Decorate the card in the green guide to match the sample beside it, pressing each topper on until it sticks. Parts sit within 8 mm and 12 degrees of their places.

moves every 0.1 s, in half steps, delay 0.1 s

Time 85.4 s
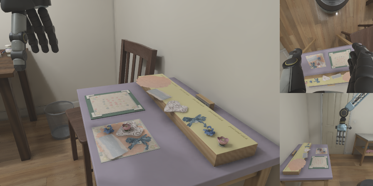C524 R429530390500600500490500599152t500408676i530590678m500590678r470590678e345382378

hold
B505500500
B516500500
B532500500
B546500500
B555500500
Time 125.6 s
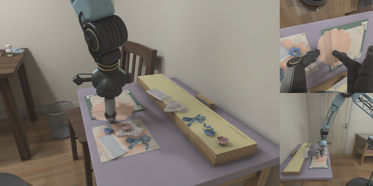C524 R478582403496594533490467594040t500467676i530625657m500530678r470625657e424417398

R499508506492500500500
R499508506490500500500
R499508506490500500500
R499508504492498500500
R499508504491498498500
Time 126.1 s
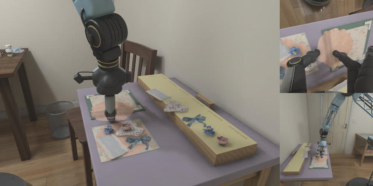C524 R478582404497597525489475596041t500468676i530625657m500532678r470625657e423416406

R499508504491500498500
R499510504492500500500m500498500e499506535
R498508502494500501500m500497500e499508529
hold
Rm500496500
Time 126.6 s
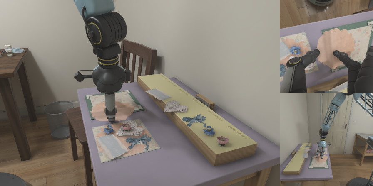C524 R478583404498598519489481597043t500466676i530625657m500533678r470625657e422416411

hold
R498508502m500495500
Rm500494499
hold
Rt500502499m500494499
hold
R500508498496500501500m500493499
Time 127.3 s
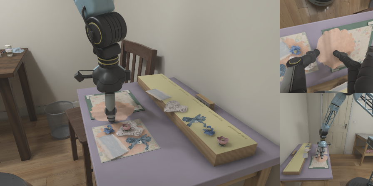C524 R478583404498598519488481597043t500466676i530625657m500532678r470625657e422416411

R499508496494500501500t500504499i500499501m500494499
R499508494492500500500t500506499i500497503m500491498r500496503
R498506492492502500500t500507499i500494505m500490498r500493506
Rt500507499i500491507m500490498r500493506
R498504502498500500500i500492506r500492506
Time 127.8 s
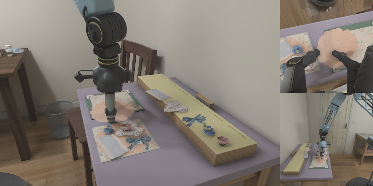C524 R478583403499599514489486598033t500469675i530620661m500525677r470620661e422416415

R499504504498500500500t500503499i500492506m500501500r500492506
R497504507t500501500i500492505m500504501r500492506
R498502509t500500499i500493505m500506501r500493505
R498502511t500499500i500497502m500507502r500498501
R498502511i500502499m500507502r500502498
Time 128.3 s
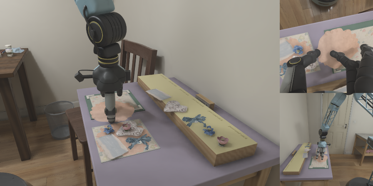C524 R478584403499599513489487599031t500468675i530609669m500522675r470609669e422416416

R498502511i500505496m500507502r500505496
R498504509i500507495m500508502r500506495
Rt500502500i500507495r500506496
Ri500506496r500506496
Ri500505497r500505497
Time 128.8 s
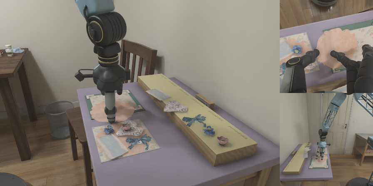C524 R478583404499599513489487599035t500465676i530616664m500523675r470616664e421416417

Rr500503498
Ri500502498m500506502r500501499
Rt500504499m500505502r500501499
Ri500502499r500499500
Ri500502498r500501499
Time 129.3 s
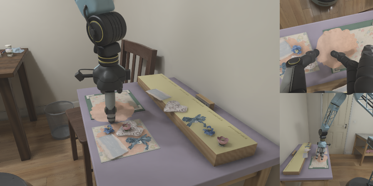C524 R478583404499599512489488599036t500465676i530617663m500524675r470618663e421416417

R498506509i500501499m500504502r500501499
R498506511t500505499i500497502r500502498
R496506511i500494504m500503501r500501499
R496506513t500507499i500493505m500503501r500501499
R496508513500500500500t500508499i500492505m500501501r500501500
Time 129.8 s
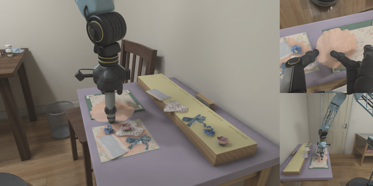C524 R478583404499599512489488599036t500464676i530615665m500522675r470613667e421416417

R497508515t500510498i500492505m500500501r500499501
Ri500492505m500500501r500498501
Ri500492505r500496503
Ri500492505r500496503
Rt500511498i500492504m500502501r500495503
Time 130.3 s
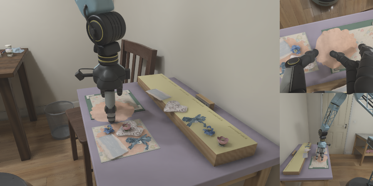C524 R478583405499599511489489599035t500462676i530603672m500521675r470610669e421416419

Rr500498501
Rt500510498m500503501
Rr500498501
hold
Rt500512498i500499500m500500501r500496502
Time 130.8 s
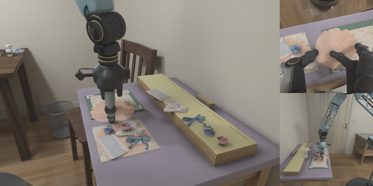C524 R478583405499599511489489599035t500462676i530596675m500521674r470606671e421416419

R496508513t500513498m500499501r500496502
R497508515t500513497r500496502
R497508517i500499501r500496502
R497508517505500503500t500512498m500503502r500496502
R496510519t500511498i500500501m500506502
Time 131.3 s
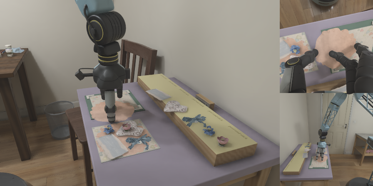C524 R478583406499599511489489599033t500461676i530595676m500517674r470600674e421416419

R496510519504500501500t500511498i500502499m500508503r500499500
Rt500509498i500505497m500509503r500502499
Ri500507496r500505497
Rt500501501i500528481m500508502r500526482
Ri500522486
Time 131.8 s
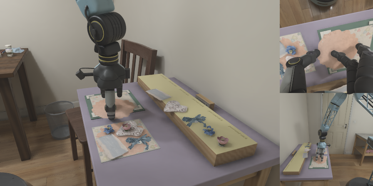C524 R478584408499599512489488599035t500468675i530606671m500526677r470606671e421416420

Ri500519486m500504501r500517487
Rt500499501r500507494
R500500500500500500500t500499501
hold
Rt500498501
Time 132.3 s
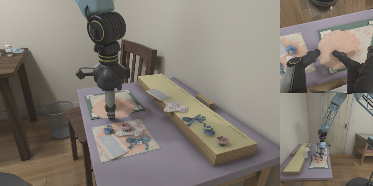C524 R478584408499599511489489599039t500468676i530624657m500530678r470625656e420416420

hold
Rt500498501
hold
R500504500502500500500
R500508500504500501500
R500510500t500497501
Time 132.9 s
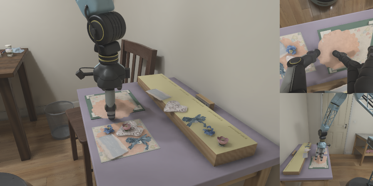C524 R478583408499599512489488599039t500468676i530625657m500530678r470625656e421416419

hold
R498510502
Rt500496501
hold
hold
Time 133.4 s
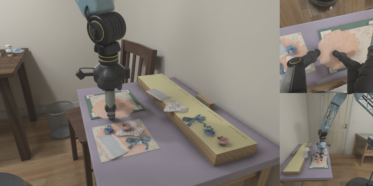C524 R478584408499599512489488599039t500468676i530625657m500530678r470625656e421416419

R500504500t500495501
R500500500504500501500
R498498502
R499498504
R498498509t500497501
R498498511t500499501
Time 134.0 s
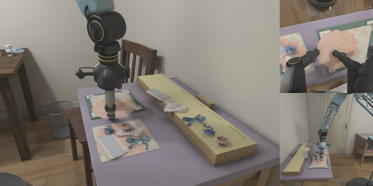C524 R478583409498599514489486598043t500464676i530625657m500530678r470625656e421416418

R498498513
R499496515t500501500
R497496517t500503499
R495498517t500506499
R496500519t500508498
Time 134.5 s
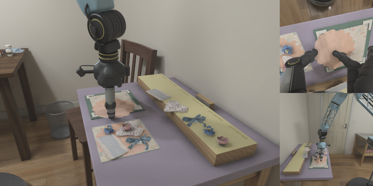C524 R477582412499599514489486598048t500458677i530625657m500530678r470625656e420415420

R494500522t500511498
R494500520t500515497
Rt500518497
Rt500521496
Rt500523495
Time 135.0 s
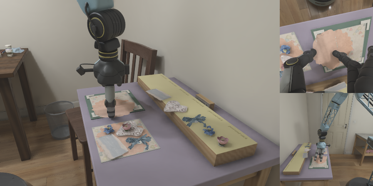C524 R477582413499599513489487599051t500456677i530625657m500530678r470625656e419415421

Rt500525495
Rt500526494
Rt500527494
Rt500528493
Rt500529493
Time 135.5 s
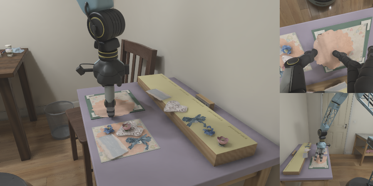C524 R477582412499599512490488599047t500460677i530625657m500530678r470625656e419414421

R497504517t500530492
R498504513506498501500t500530491
R500504508509498502500t500515496m500499500
R500504502511498502500t500508498i500499501m500497499r500499501
R501504496513498502500i500496504m500492498r500495505e511504463
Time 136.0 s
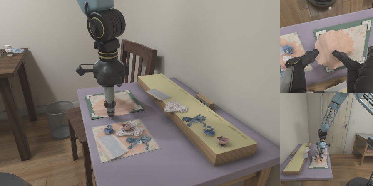C524 R477582411498599514489485598043t500463676i530624657m500529678r470625656e420415419

R502504489t500508498i500493506m500489497r500493506
R503506483508500500500t500506499i500492506m500495499r500493506
R505506483508500500500t500506499i500492506m500496499r500492506
R504504481i500492506m500497499r500492506
R503504485t500502499i500492505r500492506
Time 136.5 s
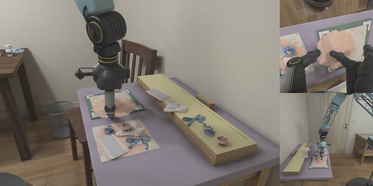C524 R478583407497598521489479597026t500471674i530614665m500520675r470615665e422416411

R502502491i500492505r500492505
Rt500499500i500492505r500492505
Ri500492505r500492505
R502500498i500492505r500492505
Ri500491504
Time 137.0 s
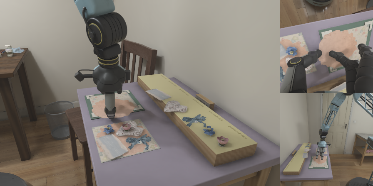C524 R478583406497598521489479597021t500474673i530602673m500519675r470603673e422416410

Ri500493503
Ri500495502r500499500
hold
Rr500499500
Rr500497501
hold
Rr500497501
Rr500498501
hold
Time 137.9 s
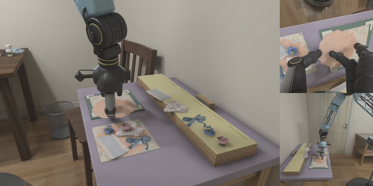C524 R478583406497598521489479597022t500474673i530595676m500518675r470595676e422416410

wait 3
R499498504i500501500
R498496511t500498501i500509496m500503501r500509495
R498498511t500497502i500520489m500507503r500522487
R499500506t500497502i500528482m500506503r500528481
R500500502498500500500t500501500i500519487m500499501r500519487
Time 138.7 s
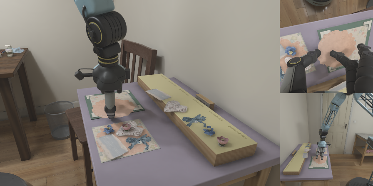C524 R478582408497598521489479597031t500470675i530613667m500524677r470613666e422415411

R502500498496500499500t500504499i500503498m500493498r500502499
R501502496t500506498i500492506m500490497r500492506
R501502496496500499500t500503500i500492506m500496499r500492506
R501502496496500499500t500504499i500492506m500497499r500492506
R500500500494498499500i500492505m500498500r500492505
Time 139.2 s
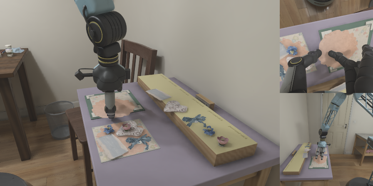C524 R478583407498598517489483598020t500473675i530613666m500516675r470613666e421416413

R500500498492498500500i500492505m500498499r500492505
R502500498492500500500i500493504r500492505
R500502498489500498500i500493504r500492505
R500502500489500498500t500501500i500493504r500492504
R500502500r500495502
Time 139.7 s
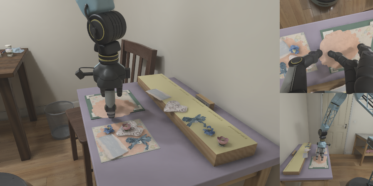C524 R478583406499600509489491599015t500476674i530601674m500514674r470600674e420416420

Ri500496502r500497501
Rr500496501
hold
Ri500498500r500498501
hold
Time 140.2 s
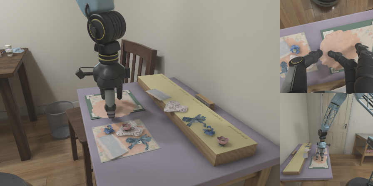C524 R478583406499600509489491599014t500476674i530596676m500514674r470595676e420416421

Ri500498501
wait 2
R500500502498500500500t500499500i500507496m500502501r500508496
R499500506t500497502i500517491m500507503r500517491
Ri500523485m500510504r500522487
R498500502498500498500t500498502i500520486m500509503r500519487
R500500502t500498501i500512490r500514489
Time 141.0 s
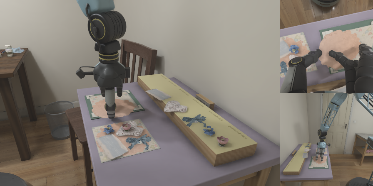C524 R478583407499600508489492599024t500474675i530615666m500521678r470613666e420416423

R499500504t500498501i500510491r500509492
R499500506i500508493
R499502506i500505496
R498502509i500505496
R498502509i500502498
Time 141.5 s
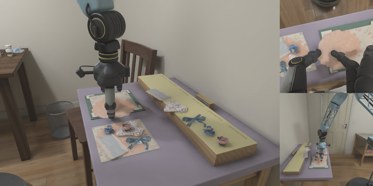C524 R478583408499600507489493599030t500471676i530624658m500525678r470624657e419416424

R498500509t500502500
R498500511t500503500
R498502513t500504499i500502498
R498502513t500506499
R496502513t500508498e498502513
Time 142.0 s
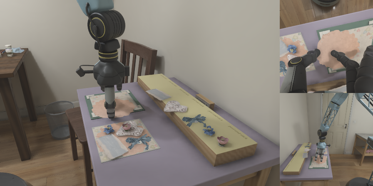C524 R477583409499600506489494599034t500467677i530623659m500525678r470625657e419416425

R497502515t500510498e498502513
R497502517t500511497e499502506
R497502517t500514497e500500502
Rt500516496
R497502515502498502500t500518495
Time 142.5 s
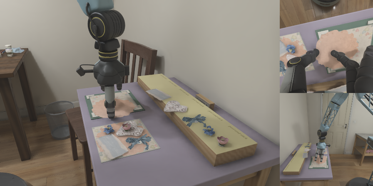C524 R477583410500600506489494599037t500464678i530623659m500525678r470625657e418416428

Rt500520495
Rt500521494
R498504513t500522494
Rt500523493
Rt500524493
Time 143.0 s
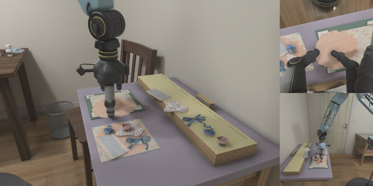C524 R477582410499600505489495599035t500466677i530623659m500525678r470625657e418416428

Rt500524492
R499504515t500522493m500501500
R498504513506498501500t500522493
R500504510508498500500t500522493
R501504504508498500500t500523493
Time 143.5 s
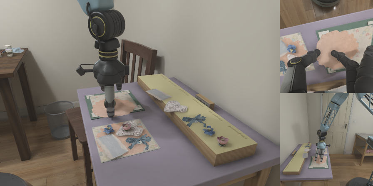C524 R477582410499600506489494599033t500469676i530623659m500525678r470625657e418416427

R502504502508500500500
R502502498510500500500t500521493
R504502497510498500500
R504502497508498500500t500517494
R504502499508498500500t500513495
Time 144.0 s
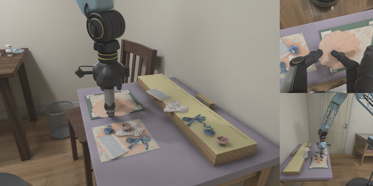C524 R477582407499599511489489599024t500479674i530623659m500526678r470625657e420416420

R502500502t500510496
R504500499t500508497
R504502499t500506498
R504502499t500504498
R504500497t500503499
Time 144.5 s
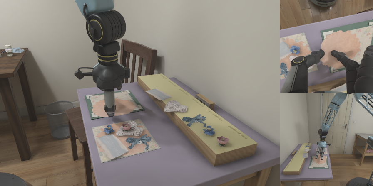C524 R478583405498599513489487598019t500483673i530623659m500526678r470625657e421416417

R505500495t500501500
R505500495t500499501
R503500495t500497501
R503498495500500500500t500495502
Rt500493503
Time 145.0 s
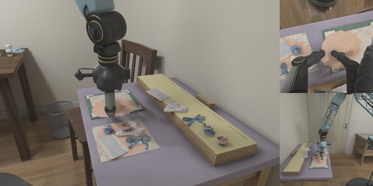C524 R478583405498599514489486598018t500484672i530623659m500526678r470625657e421416415

Rt500492503
Rt500490504
Rt500489504
Rt500487504
Rt500487503
